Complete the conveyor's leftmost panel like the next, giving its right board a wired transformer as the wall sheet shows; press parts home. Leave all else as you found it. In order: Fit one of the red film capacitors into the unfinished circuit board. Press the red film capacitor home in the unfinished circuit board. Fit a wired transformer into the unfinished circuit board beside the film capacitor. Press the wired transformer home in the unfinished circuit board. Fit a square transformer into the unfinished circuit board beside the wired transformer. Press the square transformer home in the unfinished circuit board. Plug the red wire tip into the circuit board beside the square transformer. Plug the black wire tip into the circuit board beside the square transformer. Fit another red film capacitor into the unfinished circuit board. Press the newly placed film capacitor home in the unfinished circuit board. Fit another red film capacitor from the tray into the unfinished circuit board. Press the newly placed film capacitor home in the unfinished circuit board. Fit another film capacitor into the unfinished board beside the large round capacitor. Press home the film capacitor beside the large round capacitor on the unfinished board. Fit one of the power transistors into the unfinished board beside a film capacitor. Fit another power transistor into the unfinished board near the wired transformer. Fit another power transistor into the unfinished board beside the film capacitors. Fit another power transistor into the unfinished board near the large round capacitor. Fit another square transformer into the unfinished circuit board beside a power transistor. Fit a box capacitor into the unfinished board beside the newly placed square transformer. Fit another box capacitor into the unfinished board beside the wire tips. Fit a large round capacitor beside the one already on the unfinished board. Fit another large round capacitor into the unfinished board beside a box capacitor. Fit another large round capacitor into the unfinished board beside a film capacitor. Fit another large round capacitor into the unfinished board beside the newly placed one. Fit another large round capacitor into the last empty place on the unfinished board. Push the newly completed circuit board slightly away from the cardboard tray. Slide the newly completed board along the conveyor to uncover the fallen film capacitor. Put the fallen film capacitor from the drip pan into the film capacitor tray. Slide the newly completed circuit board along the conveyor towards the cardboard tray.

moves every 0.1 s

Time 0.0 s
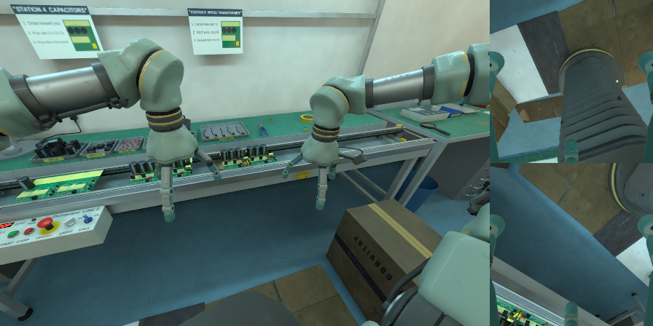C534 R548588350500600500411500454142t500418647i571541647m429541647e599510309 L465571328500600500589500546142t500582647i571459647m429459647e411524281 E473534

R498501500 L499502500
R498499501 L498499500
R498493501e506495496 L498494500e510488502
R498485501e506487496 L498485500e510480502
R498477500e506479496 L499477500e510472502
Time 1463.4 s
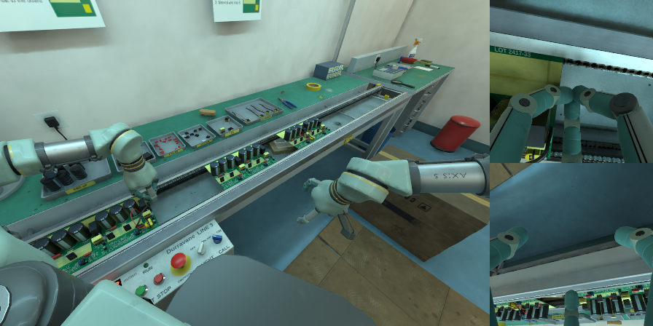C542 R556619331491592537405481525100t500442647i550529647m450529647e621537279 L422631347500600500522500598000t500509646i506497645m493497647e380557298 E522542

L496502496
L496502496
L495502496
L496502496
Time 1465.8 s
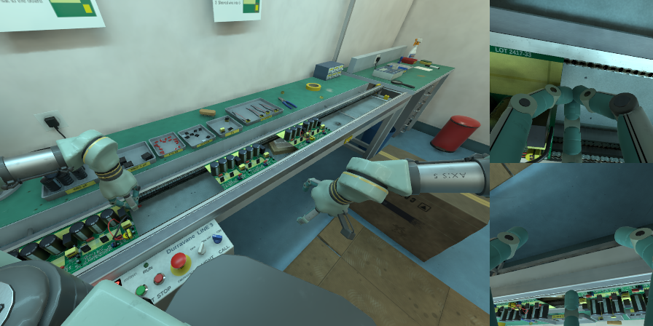C542 R556619331491592537405481525100t500442647i550529647m450529647e621537279 L410631338500600500522500598000t500509646i506498645m493497646e374557284 E522542

L496502496
L496502496
L496502496t500498498
L496502496
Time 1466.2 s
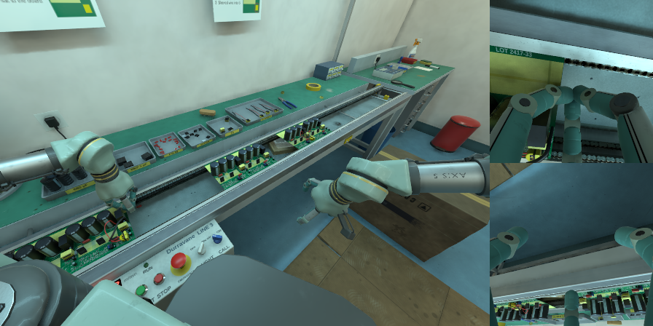C542 R556619331491592537405481525100t500442647i550529647m450529647e621537279 L408631337500600500522500598000t500509646i506498645m493497646e373557282 E522542

L496502496
L496502496t500498499
L496502496
L496502496
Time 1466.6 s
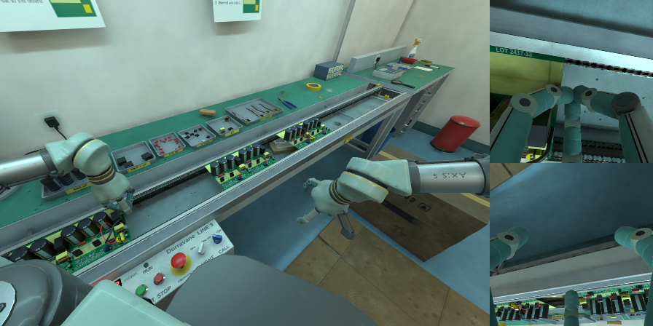C542 R556619331491592537405481525100t500442647i550529647m450529647e621537279 L406631335500600500522500598000t500510645i506498644m493497646e372557280 E522542

L496502496
L495502496
L495502496
L495502496
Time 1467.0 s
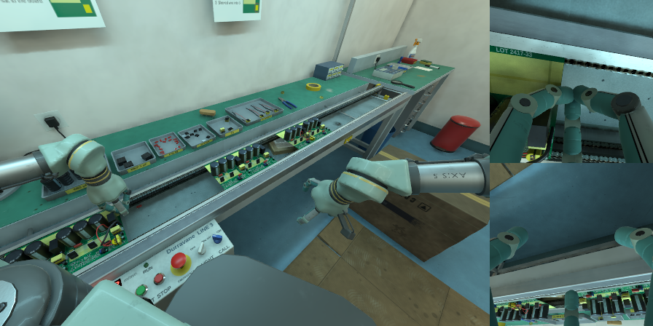C542 R556619331491592537405481525100t500442647i550529647m450529647e621537279 L404631334500600500522500598000t500510646i506498644m493497646e371556277 E522542

L496502496
L496502496e496503482
L496502496e497504483
L496502496
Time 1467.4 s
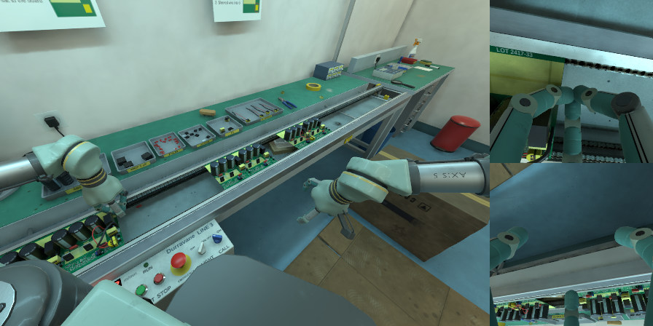C542 R556619331491592537405481525100t500442647i550529647m450529647e621537279 L402631332500600500522500598000t500510646i505498644m493498646e371557275 E522542

L496501496
L496502497
L496502496
L496501496
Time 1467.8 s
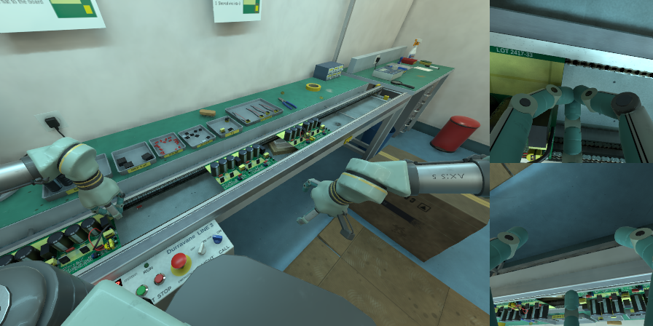C542 R556620331491592537405481525100t500442647i550529647m450529647e621538279 L400632331500600500522500598000t500510646i505498644m493498646e370557273 E522542

L495501496i500498500
L495501496
L496502497
L496501497m503502498
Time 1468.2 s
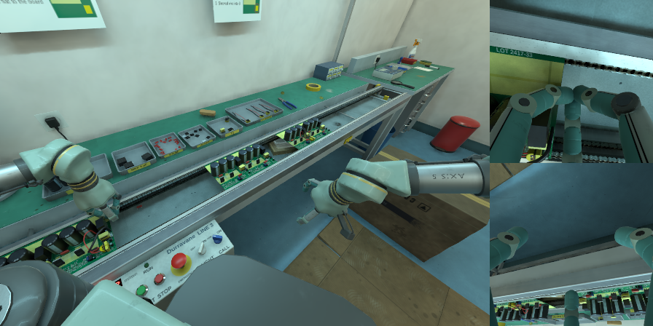C542 R556619332491592537405481525100t500442647i550529647m450529647e621538279 L398632329500600500522500598000t500510646i506498644m493498646e370557270 E522542

L496501496
L496501496
L496502496
L496502496
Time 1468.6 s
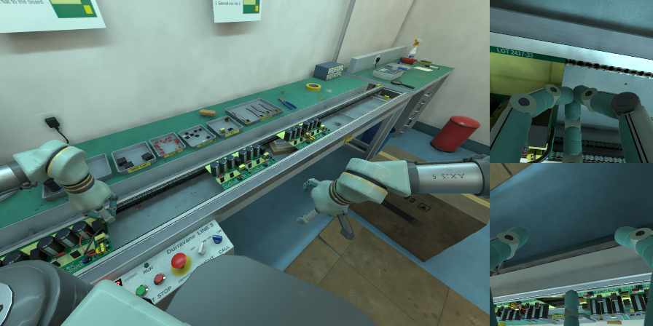C542 R556619332491592537405481525100t500442647i550529647m450529647e621538279 L396632328500600500522500598000t500510646i506498644m493498646e370557268 E522542

L496501496
L496501496
L496501496
L496502496m504501498
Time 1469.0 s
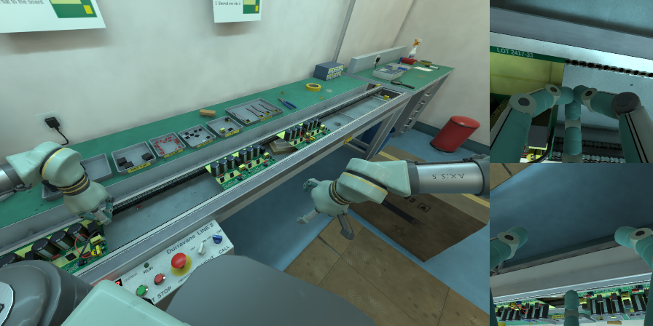C542 R556619332491592537405481525100t500442647i550529647m450529647e621538279 L394632326500600500522500598000t500510646i506498644m493498646e369557266 E522542

L497502497
L497501497
hold
hold
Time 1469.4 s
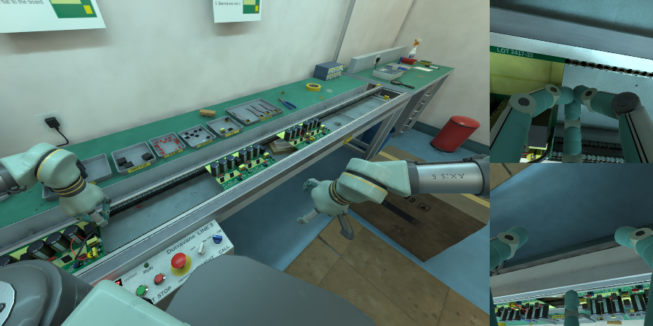C542 R556619332491592537405481525100t500442647i550529647m450529647e621538279 L392632325500600500522500598000t500510646i506498644m493498646e369556264 E522542

hold
L507498505
L512493509500501501500t500502500i503496502m499499500
L516486515500508500500t500510501i511492503m490494501
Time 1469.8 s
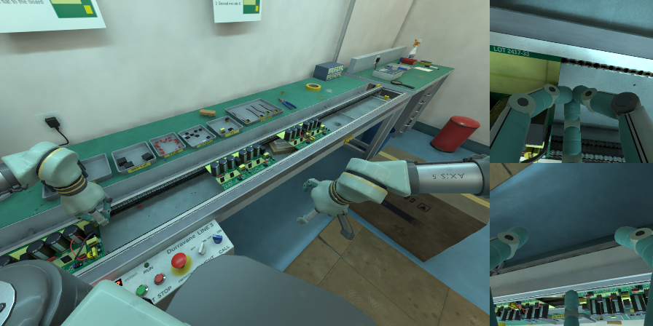C542 R556619332492592537405481525100t500442647i550529647m450529647e622538279 L394631326500600500522500598001t500510645i507496645m493497646e369556266 E522542

L516480517500515500500t500509501i509493502
L516478518499520500500t500515501i514491501m485491501e501498509
L514480518499522500500t500518500i517490500m483490500e502500508
L511487516498522498500t500523500i521488500m479487500
